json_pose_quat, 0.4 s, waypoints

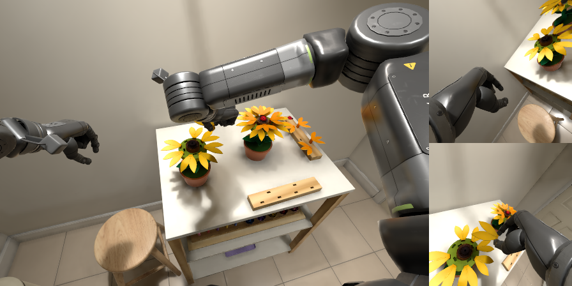R 488 -124 1085, 24 0 -97, 53 -84 13, 3, tips 15 33 124, 16 58 126, 7 44 72, -10 41 64, -21 39 58. L 476 204 1064, 9 -5 -99, -90 43 -10, 10, tips 15 -29 125, 15 -64 126, 7 -44 74, -10 -40 66, -22 -39 59. Base. Head -14 46. Camera 73 -19 1455, 67 -17 -72, -25 -97 0
{"right": {"position": [0.488, -0.124, 1.085], "rotation": [0.035, 0.951, 0.283, 0.117], "gripper": 0.003, "thumb": [0.015, 0.033, 0.124], "index": [0.016, 0.058, 0.126], "middle": [0.007, 0.044, 0.072], "ring": [-0.010, 0.041, 0.064], "little": [-0.021, 0.039, 0.058]}, "left": {"position": [0.476, 0.204, 1.064], "rotation": [0.024, -0.532, 0.845, -0.046], "gripper": 0.010, "thumb": [0.015, -0.029, 0.125], "index": [0.015, -0.064, 0.126], "middle": [0.007, -0.044, 0.074], "ring": [-0.010, -0.040, 0.066], "little": [-0.022, -0.039, 0.059]}, "base": [0.000, 0.000, 0.000], "head": [-0.250, 0.799]}

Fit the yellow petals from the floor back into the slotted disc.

{"right": {"position": [0.542, -0.058, 1.052], "rotation": [-0.012, 0.962, 0.246, 0.115], "gripper": 0.000, "thumb": [0.016, 0.035, 0.124], "index": [0.016, 0.056, 0.125]}, "left": {"position": [0.476, 0.205, 1.064], "gripper": 0.009, "thumb": [0.016, -0.030, 0.125], "index": [0.015, -0.065, 0.126], "little": [-0.021, -0.039, 0.059]}}
